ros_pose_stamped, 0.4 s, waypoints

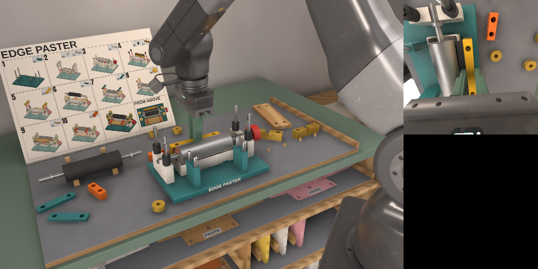R 525 -177 897, 0 0 -100, 84 -55 0, 15. Base. Camera 122 483 1319, 44 -76 -48, -87 -49 -4
pose: {position: {x: 0.5247, y: -0.1769, z: 0.8974}, orientation: {x: -0.880, y: -0.475, z: -0.001, w: 0.001}}
gripper: {position: 0.0150}
base: {forward: 0.0000, left: 0.0000, turn_left: 0.000}

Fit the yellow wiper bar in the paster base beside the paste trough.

pose: {position: {x: 0.5244, y: -0.1768, z: 0.8976}, orientation: {x: -0.880, y: -0.475, z: -0.001, w: 0.001}}
gripper: {position: 0.0300}
